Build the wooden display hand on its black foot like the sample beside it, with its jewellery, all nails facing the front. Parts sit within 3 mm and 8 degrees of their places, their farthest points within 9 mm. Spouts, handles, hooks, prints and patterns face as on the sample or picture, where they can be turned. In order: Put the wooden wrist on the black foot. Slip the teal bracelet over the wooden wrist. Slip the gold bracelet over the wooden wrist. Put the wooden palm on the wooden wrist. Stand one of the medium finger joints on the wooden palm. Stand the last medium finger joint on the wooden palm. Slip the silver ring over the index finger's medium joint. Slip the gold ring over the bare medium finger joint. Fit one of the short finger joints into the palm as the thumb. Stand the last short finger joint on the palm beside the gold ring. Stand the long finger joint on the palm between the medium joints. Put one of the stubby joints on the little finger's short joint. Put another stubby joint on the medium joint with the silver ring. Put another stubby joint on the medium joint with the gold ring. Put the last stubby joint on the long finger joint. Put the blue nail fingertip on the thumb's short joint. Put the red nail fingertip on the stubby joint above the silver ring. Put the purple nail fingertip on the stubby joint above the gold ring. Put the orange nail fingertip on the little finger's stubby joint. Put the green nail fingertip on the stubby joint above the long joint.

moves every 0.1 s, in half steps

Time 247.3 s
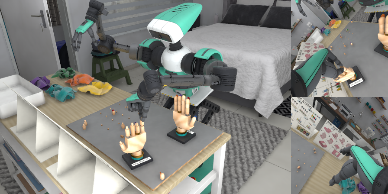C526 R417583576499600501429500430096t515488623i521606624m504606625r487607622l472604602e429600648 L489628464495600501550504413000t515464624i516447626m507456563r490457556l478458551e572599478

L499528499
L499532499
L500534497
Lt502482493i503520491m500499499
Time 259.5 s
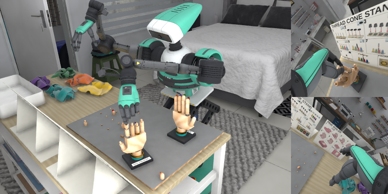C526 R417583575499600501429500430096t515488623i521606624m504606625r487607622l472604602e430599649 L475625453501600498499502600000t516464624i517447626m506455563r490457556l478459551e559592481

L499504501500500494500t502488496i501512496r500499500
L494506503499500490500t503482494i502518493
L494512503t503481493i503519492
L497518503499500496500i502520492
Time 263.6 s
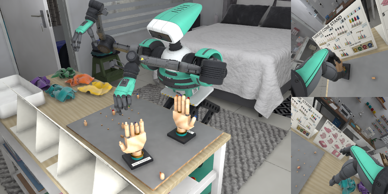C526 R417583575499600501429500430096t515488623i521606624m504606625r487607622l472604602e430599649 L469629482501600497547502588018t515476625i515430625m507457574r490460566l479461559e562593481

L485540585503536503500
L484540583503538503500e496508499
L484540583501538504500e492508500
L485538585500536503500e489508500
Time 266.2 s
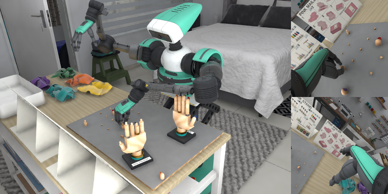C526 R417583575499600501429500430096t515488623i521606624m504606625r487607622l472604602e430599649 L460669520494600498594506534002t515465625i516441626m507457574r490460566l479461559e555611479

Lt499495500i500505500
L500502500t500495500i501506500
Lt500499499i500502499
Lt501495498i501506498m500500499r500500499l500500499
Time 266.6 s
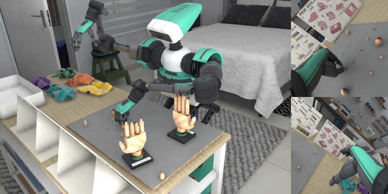C526 R417583576499600501429500430096t515488623i521606624m504606625r487607622l472604602e430599649 L460669520494600498594507534000t515464625i516444626m507457574r490460566l479461559e555611479

Lt501490496i502510496m500500497r500500497l500500497
Ll501500497
Lm500500497r500500497
Lm500500497r500500497l501499498
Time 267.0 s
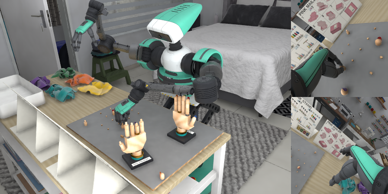C526 R417583575499600501429500430096t515488623i521606624m504606625r487607622l472604602e430599649 L460669520494600498594507534000t515462624i517444626m507457571r490460562l479461556e555611479

Lt501494498i500506498m500500497l500500498
Lt501496499i500504499m500500497r500500497l500500498
Lt501495499m500500497r500499498l500499499
Li501505498
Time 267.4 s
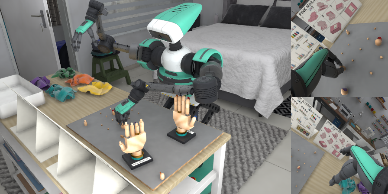C526 R417583575499600501429500430096t515488623i521606624m504606625r487607622l472604602e430599649 L460669520494600498594507534000t515463624i516444626m507456567r490459560l479460554e555611479

hold
Lm500500501
hold
hold
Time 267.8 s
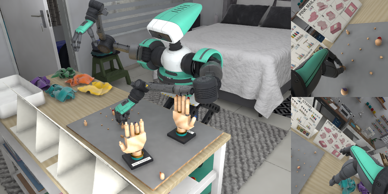C526 R417583575499600501429500430096t515488623i521606624m504606625r487607622l472604602e430599649 L460669520494600498594507534000t515463624i516444625m507456567r490459559l479460554e555611479

L501474499500506500500
L504446490500514500500
L513426468500524500500e552460490
L524424445500534500500
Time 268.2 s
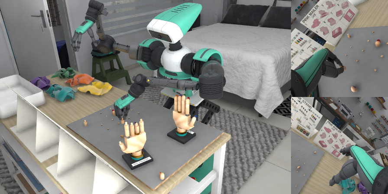C526 R417583576499600501429500430096t515488623i521606624m504606625r487607622l472604602e430599649 L462658516494600498597506522000t515463624i516444625m507456567r490459559l479460554e560607478

L530428425500538500500t501494498i500506498m500500499r500499500
L533436414501540501500t501493498i501507498
L533440411501540501500t501492498i501508498m500499498r500499499l500500499
L533440411500540500500t501491497i501509497m500499498r499499498l500499498
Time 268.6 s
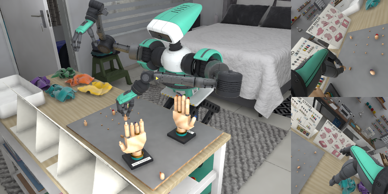C526 R417583575499600501429500430096t515488623i521606624m504606625r487607622l472604602e430599649 L469644499493600501600507494000t515462624i516444626m507456566r490458559l479459553e577605477

L535442413499540499500t502490497i502510497m500499498r499499498
L535442413500540500500t502489496i502511496m500500498r500499498l500499498
L536442414500540500500m500500498e507494501
L536442414500540500500e493488501
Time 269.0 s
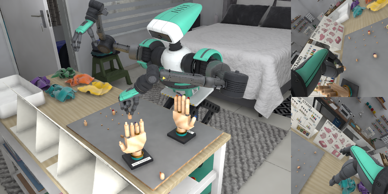C526 R417583575499600501429500430096t515488623i521606624m504606625r487607622l472604602e430599649 L476633483494600503595507470000t516462624i516445626m507455564r490457557l478458551e582606477

L535440413499540501500r500500499
L533446414499538501500
L532458418499536501500
L527474428500532500500
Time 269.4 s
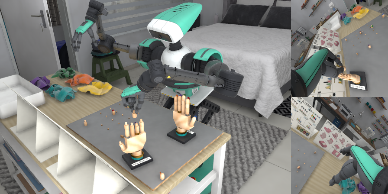C526 R417583575499600501429500430096t515488623i521606624m504606625r487607622l472604602e430599649 L483620463493600505582509443000t516462624i516445626m507455563r490457556l478458551e577604477

L517502455499524499500
L506524480497514500500
L501528496t501491497i501509497
L500516500499502499500t501494498i501505498
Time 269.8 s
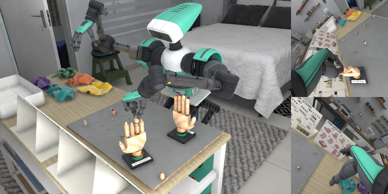C526 R417583575499600501429500430096t515488623i521606624m504606625r487607622l472604602e430599649 L485623459493600505576508436000t516462624i516445626m507455563r490457556l478458551e573605477

L500508500t501495499i501504499m500500502r500500501l501501501
L499504501500500500500m500501503r500501502l501501502
Lr500501503
Li500506498m500500502l500500502
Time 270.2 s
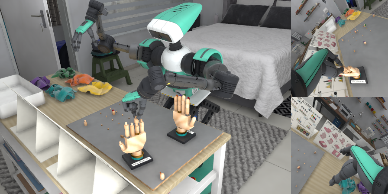C526 R417583575499600501429500430096t515488623i521606624m504606625r487607622l472604602e430599649 L485624459493600505576508435000t516462624i517444626m507456566r490458559l479459553e573605477

hold
L501502501
L501502504497500500500
L501506504
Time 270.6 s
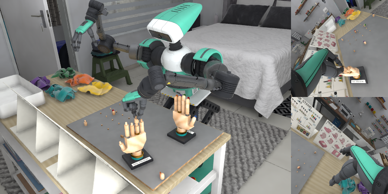C526 R417583575499600501429500430096t515488623i521606624m504606625r487607622l472604602e430599649 L485624459493600504576508435000t516463625i516444626m507456567r490458559l478459554e573605477

L500510503
L499512501
L500512500
L500514500e503494500
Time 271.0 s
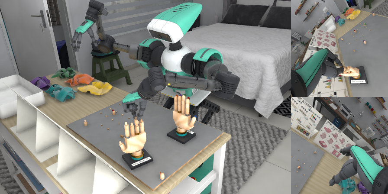C526 R417583576499600501429500430096t515488623i521606624m504606625r487607622l472604602e430599649 L485625460493600503576508435000t516463625i516444626m507456567r490458559l478459554e574606477

L500516500t501494498i501506498
L500500500t501492497i501508497m500500499
Lr500500499l500500499
Lm500500498r500499498
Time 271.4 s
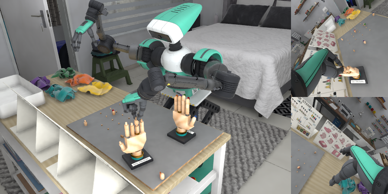C526 R417583575499600501429500430096t515488623i521606624m504606625r487607622l472604602e430599649 L485625460493600504576507435000t516463624i516445625m507456566r490458559l478459553e574605477

hold
hold
hold
L500508500t501493498i501506498
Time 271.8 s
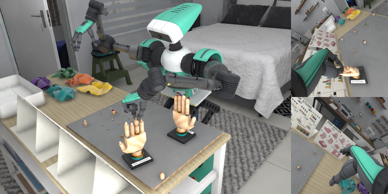C526 R417583575499600501429500430096t515488623i521606624m504606625r487607622l472604602e430599649 L485625460493600503576507435000t516463624i516445625m507455565r490457558l478459553e574605477

L500516500t501492498i501508498l500500499
L501522501501500499500t501490497i501509497m500500499r499500499l500499499
L500530500t501489497i502511496
L499534499t501487496i502513495m500500499
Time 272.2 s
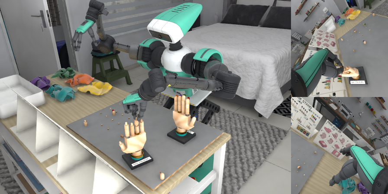C526 R417583576499600501429500430096t515488623i521606624m504606625r487607622l472604602e430599649 L485626460493600504576508435000t516462624i516445625m507455564r490457557l478458552e574606477

L497538497500500497500t502485495i503515494r500500499l501500499
Lt501484494i503517493m500499499
Lt501482493i503518492
L497524494
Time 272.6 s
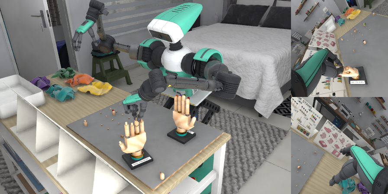C526 R417583576499600501429500430096t515488623i521606624m504606625r487607622l472604602e430599649 L485627460493600504576508436000t515461624i516445625m507455563r490457556l478458551e574606477

L497512494
L497508497
hold
hold
